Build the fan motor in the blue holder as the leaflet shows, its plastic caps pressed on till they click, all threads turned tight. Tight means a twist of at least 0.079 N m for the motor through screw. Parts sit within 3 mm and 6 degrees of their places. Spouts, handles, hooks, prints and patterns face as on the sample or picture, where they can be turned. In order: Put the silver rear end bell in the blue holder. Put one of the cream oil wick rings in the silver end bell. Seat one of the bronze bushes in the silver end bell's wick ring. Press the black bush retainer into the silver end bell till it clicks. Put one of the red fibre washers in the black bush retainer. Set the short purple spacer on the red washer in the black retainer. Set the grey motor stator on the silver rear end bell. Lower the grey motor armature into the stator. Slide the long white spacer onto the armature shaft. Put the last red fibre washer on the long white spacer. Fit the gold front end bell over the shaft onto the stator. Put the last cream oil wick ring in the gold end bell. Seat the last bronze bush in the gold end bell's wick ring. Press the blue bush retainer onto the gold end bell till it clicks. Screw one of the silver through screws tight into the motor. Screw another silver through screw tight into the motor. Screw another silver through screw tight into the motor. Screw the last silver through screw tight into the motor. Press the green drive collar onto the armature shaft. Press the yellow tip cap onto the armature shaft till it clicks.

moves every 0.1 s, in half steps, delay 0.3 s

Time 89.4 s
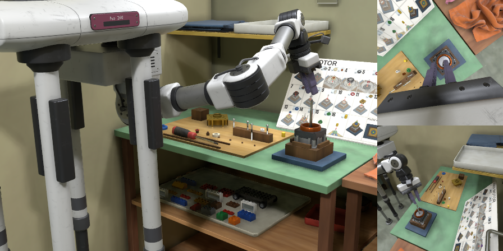C515 R597578618534593514537501407022e537557534

R457570591494500515500
R459576587494500515500
R459576587495500514500
R460574589495500514500
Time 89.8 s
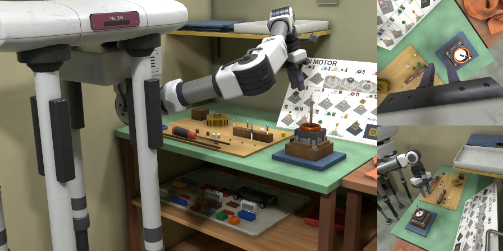C515 R588584638524597509536500407028e545553550

R460574589495500516500
R460574589495500516500
R460574586494500515500
R461572583495500514500
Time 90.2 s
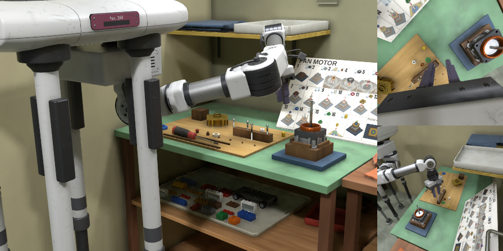C515 R580599655514599505536500407028e551558565

R464566578497500512500
R468558567496500511500
R476548551496500508500
R484540535
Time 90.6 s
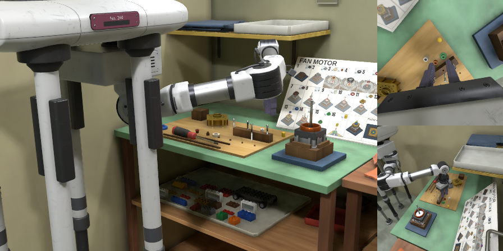C515 R572613672504600501536500407028e555564582

R492528519501500502500
R498514507
hold
hold
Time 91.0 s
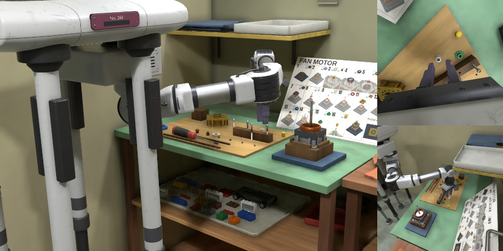C515 R568622680500600500536500407028e555568590

R501510502
R502522503
R504528502
R501524502
R500518500e502518499
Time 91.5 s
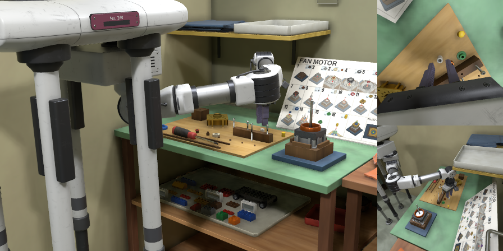C515 R568623680500600500536500407028e555570590

R500514500
hold
R500504500
hold
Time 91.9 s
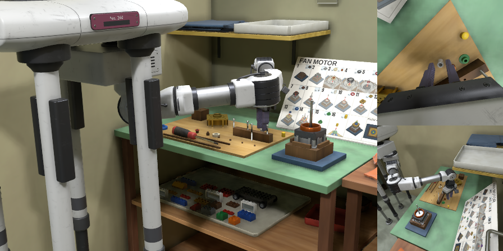C515 R568627680500600500536500407028e555572590

R500500500500500500472
hold
hold
hold
hold
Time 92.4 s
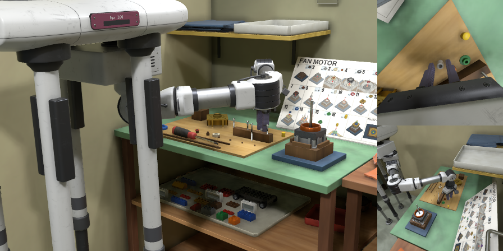C515 R568629680500600500536500407028e556573590

hold
R500490500
R500474500
R502452493
R507434480
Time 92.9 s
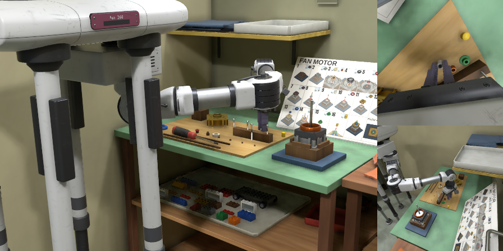C515 R568628680500600500536500407014e556573590

R519426455
R529428432
R535432415
R536434409
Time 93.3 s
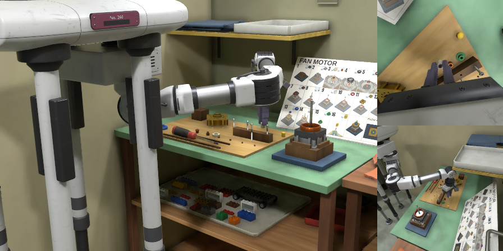C515 R569620679500600500536500407014e555569589

R537434411e484458429
R537436411498500501500e477444434
R537434411e475448438
R537434411
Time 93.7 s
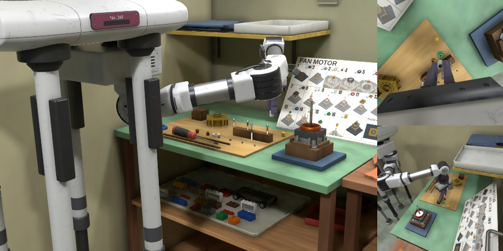C515 R575606664500600500536500407014e554562576

R537434411
R537434411
R537438411
R536446412
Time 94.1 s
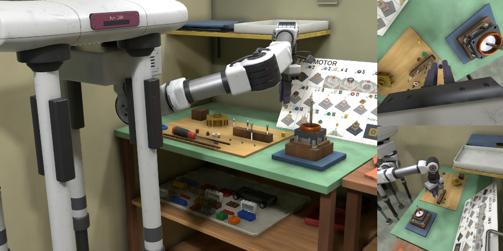C515 R584591644500600500536500407014e548552561

R535458418
R531474426
R526492442
R518508458
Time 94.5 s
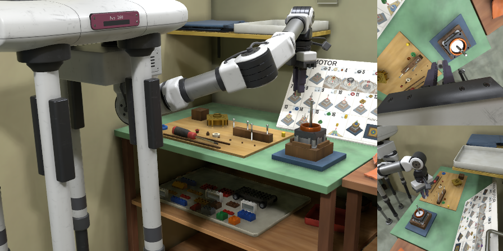C515 R591580626500600500536500407014e544548552

R510514477
hold
hold
hold
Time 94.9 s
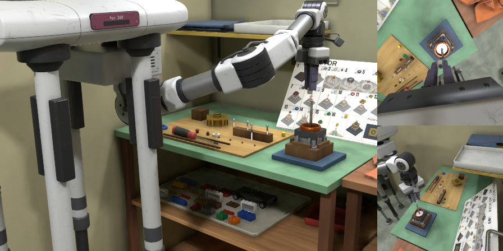C515 R596578616500600500536500407014e542548549

R500500500
R500504500
R503508500
R504510502
R504510502
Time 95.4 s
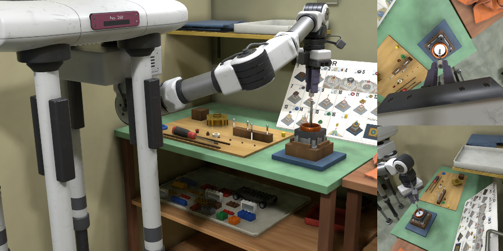C515 R596579615500600500536500407014e542549548

R501512502
R500512500
R500512500
R500512500
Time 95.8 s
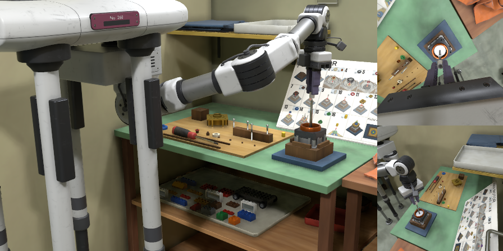C515 R597581615500600500536500407014e543550548

R500514500
R500512500
R500512500
R500512500502500499500
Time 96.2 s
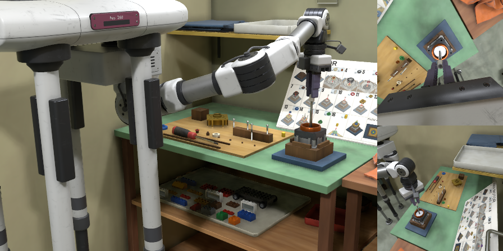C515 R597583615500600499536499407014e543551547

R499512498504500495500
R499510498504500492500
R499510498504500492500
R500512500502500493500
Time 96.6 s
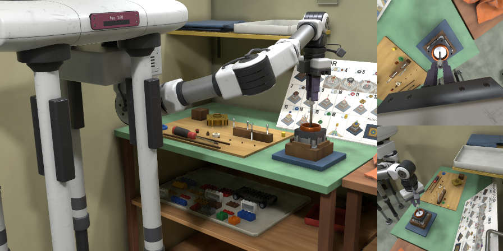C515 R597586615501600500536500407014e543553546

R500514500502500496500
R500512500
R500512500
R500512500500500503500
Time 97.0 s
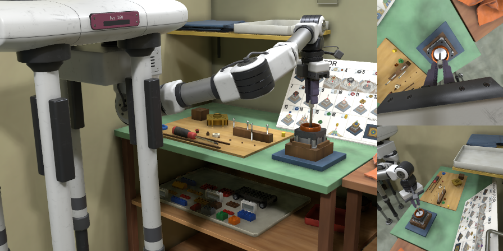C515 R597588615506600502536500407014e542554543

R501510502496500508500
R501508502494500512500
R501510502
R500512500498500504500
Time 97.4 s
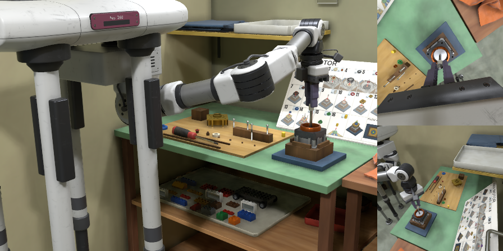C515 R597591615505600502536501407014e542556543

R500512500
R500512500
R500514500
R500514500
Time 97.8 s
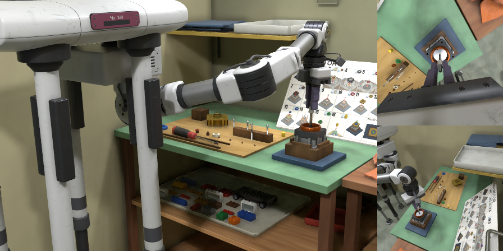C515 R597593615500600500536500407014e543556545

R500514500
R500512500
R500512500
R500512500
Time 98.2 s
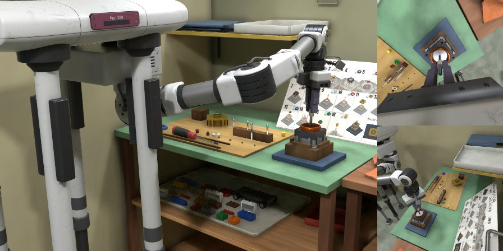C515 R597595615500600500536500407014e543558545

R500514500
R502512499
R502512499
R500512500
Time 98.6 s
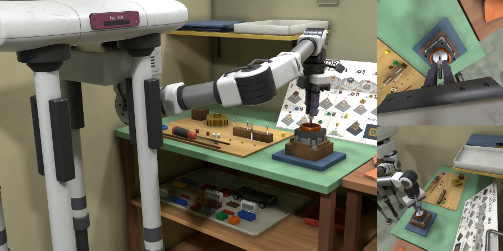C515 R597598615500600500536500407014e544559544

R500512500
R500512500
R500512500
R500514500
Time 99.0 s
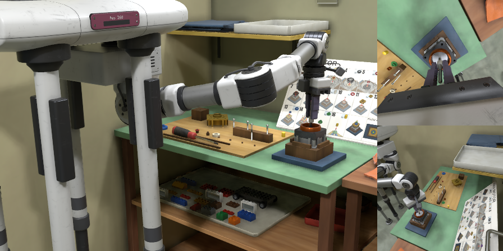C515 R597600615500600500536500407014e544560544

R500514500
R500514500
R500512500
R500512500
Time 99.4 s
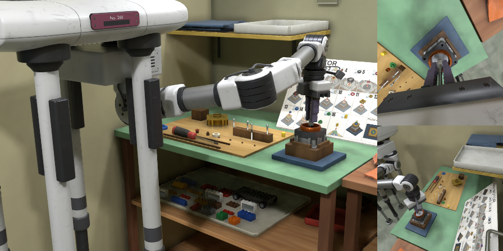C515 R597603615500600500536500407014e544561544

R500512500
R500510500
hold
R500500500
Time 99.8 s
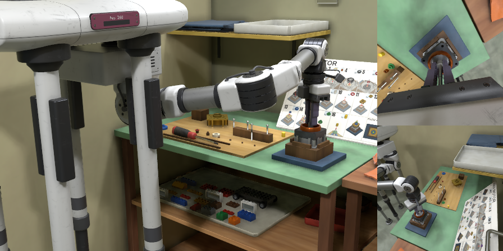C515 R597605615500600500536500407014e544562543

hold
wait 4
R500500500500500500510
R500500500500500500505
hold
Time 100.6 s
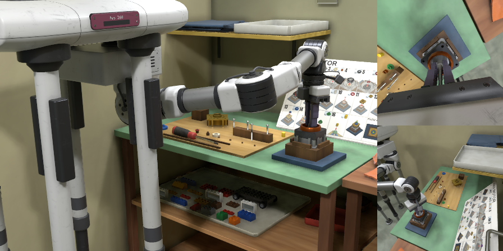C515 R597606615500600500536500407014e544563543

hold
hold
hold
hold
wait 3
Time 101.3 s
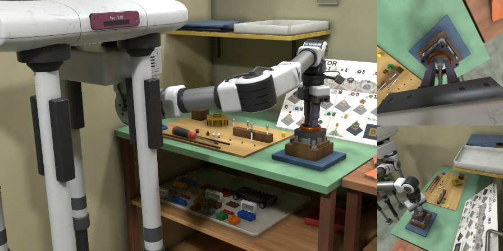C515 R597606615500600500536500407024e544563543

R500492500
R500472500
R500444500e495462506
R500416500e487430513
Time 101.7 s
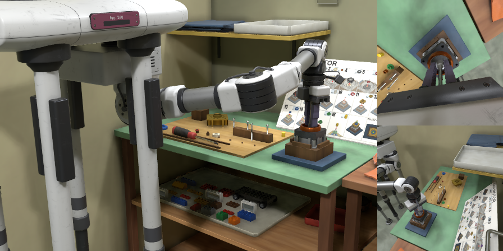C515 R597606615500600500536500407019e544563543

R495400504e486426518
R481398515e489438521
R462420532500500500509e492456519
R436462554
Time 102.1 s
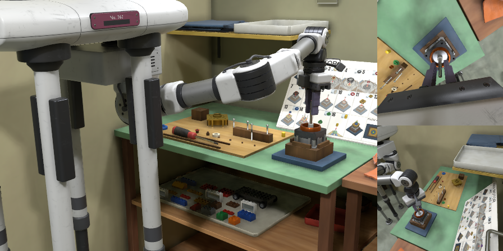C515 R597594615500600500536500407019e543556544

R418504568
R411532574
R412542573
R412544573
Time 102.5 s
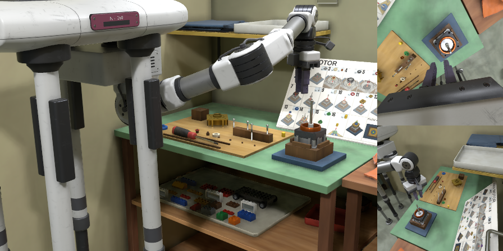C515 R588581623500600500536500407019e541546548

R414546572
R414546572e515500536
R415546573
R413544574
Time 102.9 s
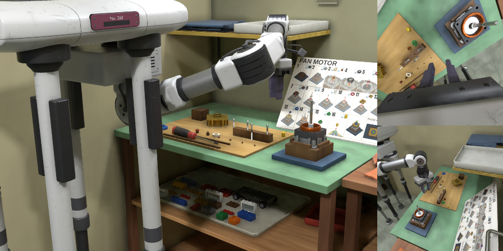C515 R568590639500600500536500407028e544547553

R412546573
R414546572
R414546572
R415544573500500500500
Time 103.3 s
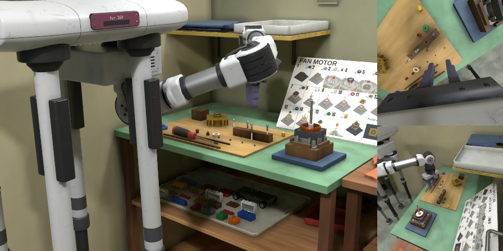C515 R550599653500600500536500407028e547547563

R413544574
R415544573
R414546572
R417544569
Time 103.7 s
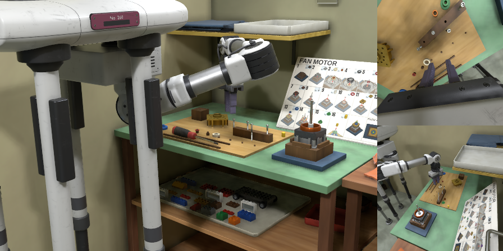C515 R533608668500600499536499407028e550548579

R422540565e493504589
R433534557502500499500
R446530544
R465528530
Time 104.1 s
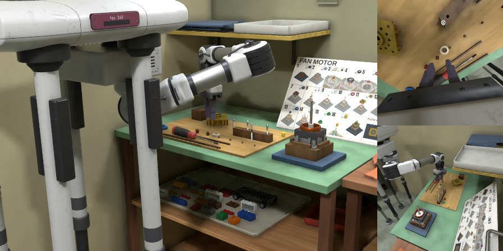C515 R518616680500600499536499407028e551549593

R479524519
R492514509
hold
hold
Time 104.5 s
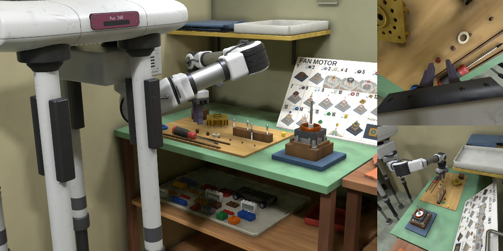C515 R508622688500600499536499407028e549550607

hold
R500514500
R500526500
R500530500
R500522500
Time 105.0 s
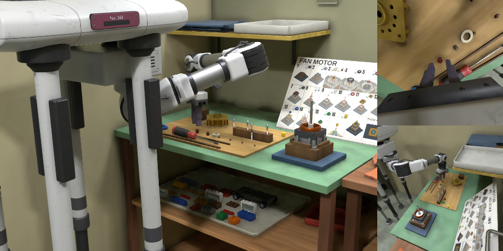C515 R507623688500600500536500407028e548551609

hold
hold
hold
R500500500500500500493
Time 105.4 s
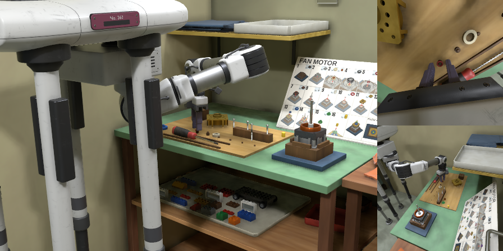C515 R507628688500600500536500407028e549554609

hold
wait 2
R500500500500500500493
hold
R500500500500500500494
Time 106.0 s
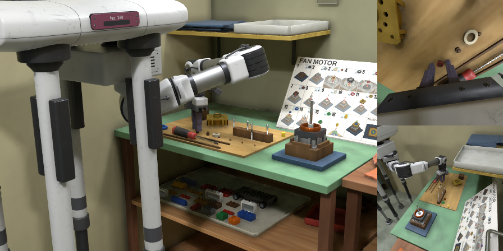C515 R507629688500600500536500407021e549554609

hold
hold
hold
R502490499
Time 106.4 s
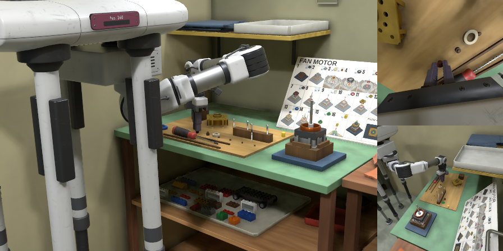C515 R507629688500600500536500407014e549554609

R503474498
R517460487
R538456468
R561454448
R574454435
R580456431
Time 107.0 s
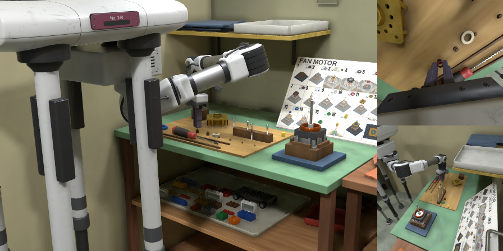C515 R508624688500600500536500407014e549552607

R583456431
R583456431
R585456430
R583456428
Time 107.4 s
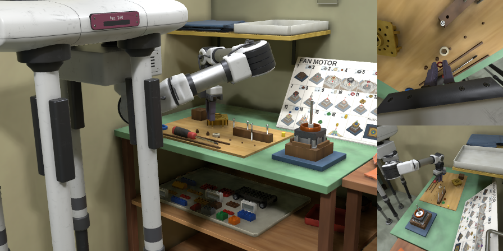C515 R524614674500600500536500407014e551548585

R583456431
R583458431498500501500
R583458431e481494436
R582456429e479492440
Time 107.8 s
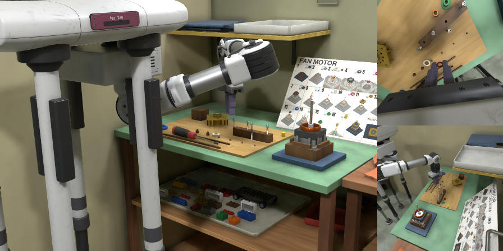C515 R541605660500600500536500407014e548547568

R582454429e480492447
R583456431e481494456
R583458431
R583458431
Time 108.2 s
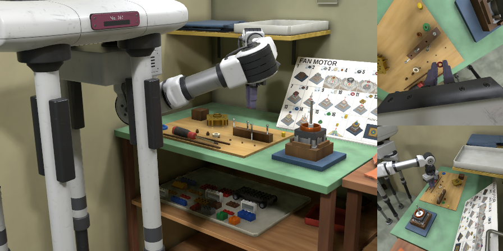C515 R558596647499600500536500407014e545546556

R583456431
R583458431
R580462433500500500500
R574470438
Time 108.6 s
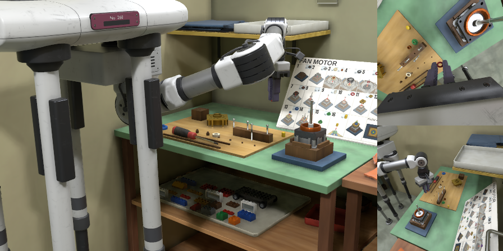C515 R573589634500600500536500407014e542546550

R564482446
R551496458
R534508472
R519512485
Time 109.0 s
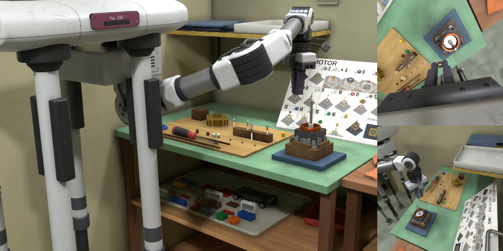C515 R589581621499600500536500407014e541546548

R508508494
hold
hold
R500502500
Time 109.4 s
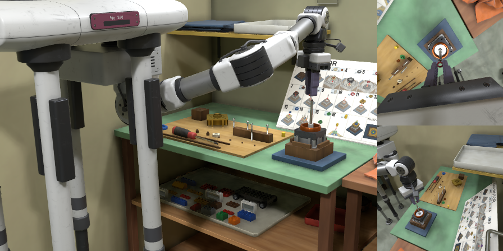C515 R597582615499600500536500407014e541547547

R500504500
R500508500
R501510502
R501512502
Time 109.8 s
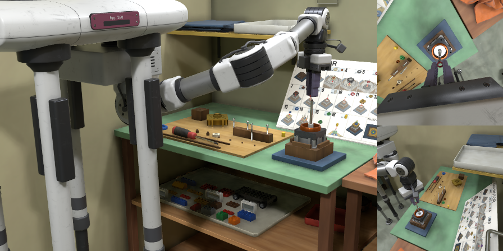C515 R597582615500600500536500407014e541547547

R500512500
R500512500
R500512500
R500512500
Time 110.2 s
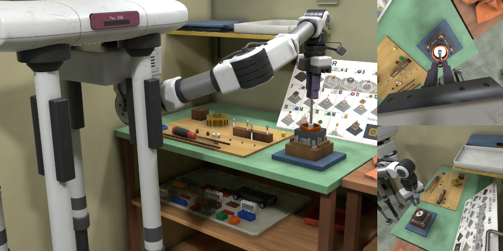C515 R597584615500600500536500407014e542548547

R500512500
R500512500
R500512500
R500512500
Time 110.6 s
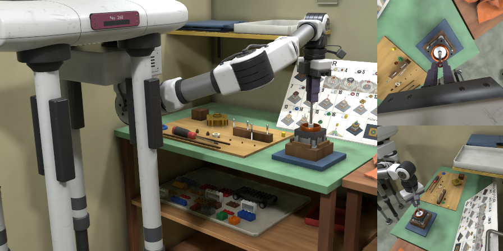C515 R597587615500600500536500407014e542550546

R500512500
R500512500
R500512500
R500512500
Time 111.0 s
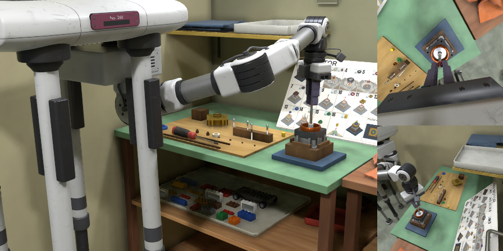C515 R597589615500600500536500407014e542551546

R500514500
R500514500
R500512500
R500512500
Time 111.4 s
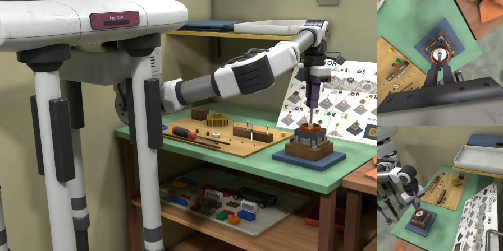C515 R597591615500600500536500407014e542552545

R500512500
R500512500
R500512500
R500512500
